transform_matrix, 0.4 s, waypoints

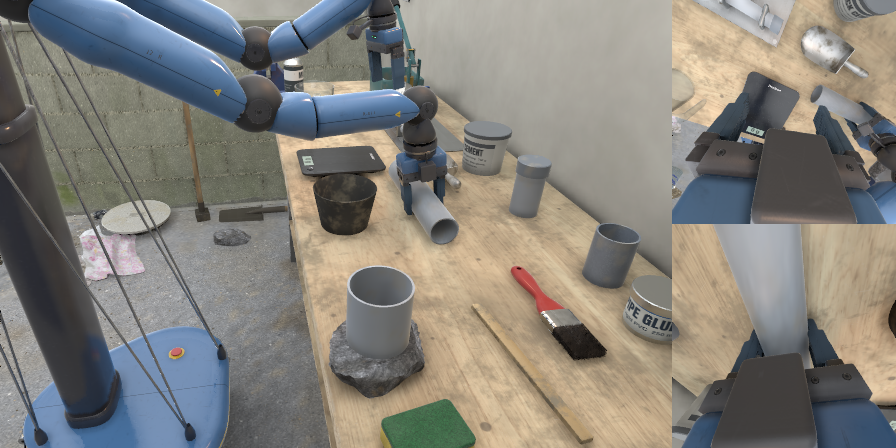R 730 -125 25, 15 0 -99, -99 0 -15, 60. L 717 170 222, 15 -1 -99, 27 -96 5, 94. Camera 377 -1004 521, 15 85 -51, 98 -17 1
right matrix: 0.002 -0.989 0.150 0.730 -1.000 -0.002 -0.001 -0.125 0.001 -0.150 -0.989 0.025; gripper: 0.060
left matrix: 0.951 0.271 0.149 0.717 0.276 -0.961 -0.013 0.170 0.139 0.054 -0.989 0.222; gripper: 0.094

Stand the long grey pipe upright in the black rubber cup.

right matrix: 0.030 -0.982 0.187 0.723 -0.995 -0.047 -0.086 -0.126 0.093 -0.183 -0.979 0.088; gripper: 0.050
left matrix: 0.951 0.271 0.148 0.717 0.276 -0.961 -0.013 0.170 0.139 0.054 -0.989 0.222
